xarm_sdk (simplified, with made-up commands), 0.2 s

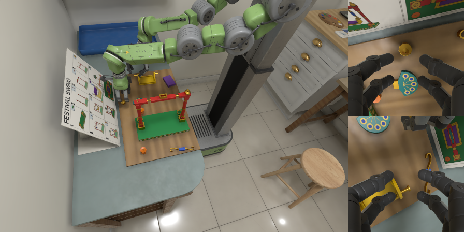R 535 -74 119, 33 9 -94, 89 -37 28, 34, tips 18 -25 146, 18 25 147, -18 25 146, -18 -25 146. L 616 45 73, -1 0 -100, -23 -97 0, 36, tips 18 26 147, 18 -26 147, -18 -26 146, -18 26 146. Base. Camera 579 673 813, -21 -51 -84, -96 27 8
right.set_servo_cartesian([534.6, -74.0, 118.8, 163.6, -11.6, 70.9])
right.set_gripper_position(229)
right.move_thumb(18.1, -24.8, 146.2)
right.move_index(18.4, 25.1, 146.8)
right.move_middle(-18.4, 24.6, 146.5)
right.move_ring(-18.4, -24.5, 146.2)
left.set_servo_cartesian([616.2, 44.8, 73.2, 180.0, 0.4, -13.6])
left.set_gripper_position(243)
left.move_thumb(18.0, 26.4, 146.6)
left.move_index(18.4, -25.7, 146.7)
left.move_middle(-18.4, -25.7, 146.4)
left.move_ring(-18.4, 26.2, 146.5)
base.move(0.0, 0.0, 0.0)

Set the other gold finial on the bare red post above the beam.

right.set_servo_cartesian([534.7, -74.1, 118.6, 163.6, -11.6, 70.9])
right.set_gripper_position(228)
right.move_thumb(18.1, -25.5, 146.2)
right.move_index(18.4, 25.1, 146.2)
right.move_middle(-18.4, 24.4, 146.2)
right.move_ring(-18.4, -24.0, 146.3)
left.set_servo_cartesian([616.3, 46.0, 46.9, 180.0, 0.2, -13.6])
left.set_gripper_position(239)
left.move_thumb(18.0, 26.5, 146.5)
left.move_index(18.4, -25.3, 146.0)
left.move_middle(-18.4, -25.8, 146.4)
left.move_ring(-18.4, 26.3, 146.4)
base.move(0.0, -0.1, 0.0)
